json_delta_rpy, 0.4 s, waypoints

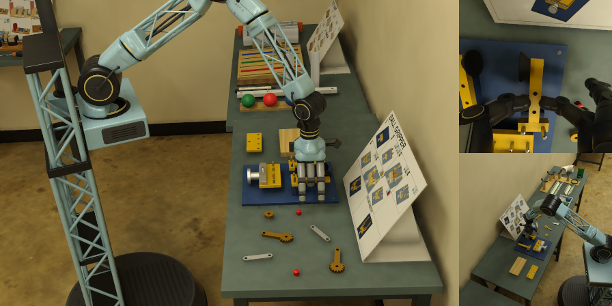R 644 -350 55, 0 0 -100, -35 -94 0, 11, tips 0 -20 157, 30 94 176, 0 15 159, -30 94 176. Camera -23 -1739 1113, 24 82 -52, 95 -32 -7

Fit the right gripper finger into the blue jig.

{"arm": {"position": {"x": -1.4, "y": 1.5, "z": -2.8}, "rotation": {"roll": -1.3, "pitch": 0.0, "yaw": -0.3}, "grip": 0.00, "thumb": {"thumb_x": 0.0, "thumb_y": 12.1, "thumb_z": -6.9}, "index": {"index_x": 0.0, "index_y": 0.1, "index_z": -0.1}, "middle": {"middle_x": 0.0, "middle_y": -21.2, "middle_z": -12.5}, "ring": {"ring_x": 0.0, "ring_y": 0.8, "ring_z": -0.7}}}
